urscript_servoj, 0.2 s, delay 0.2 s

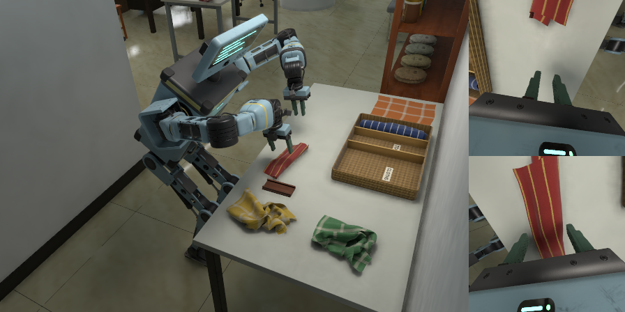R joints 144 21 -104 113 92 -70 8, 469 -21 867, 20 11 -97, 97 -12 19, 75. L joints 151 51 -105 124 97 -82 -21, 462 211 915, 19 -1 -98, -98 3 -19, 25. Torso joints 298. Base. Camera 960 -1243 1825, -41 69 -60, 88 47 -7
servoj([2.5047, 0.3629, -1.8201, 1.9685, 1.6100, -1.2275, 0.1369]) # right
rq_move(81) # right
servoj([2.6426, 0.8924, -1.8359, 2.1660, 1.7016, -1.4253, -0.3620]) # left
rq_move(197) # left
set_torso([0.298])
set_base([0.000, 0.000, 0.0000])

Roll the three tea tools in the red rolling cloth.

servoj([2.4306, 0.3666, -1.7877, 1.8177, 1.7678, -1.2270, -0.0346]) # right
rq_move(53) # right
servoj([2.6236, 0.8917, -1.8337, 1.9912, 1.8445, -1.5307, -0.5235]) # left
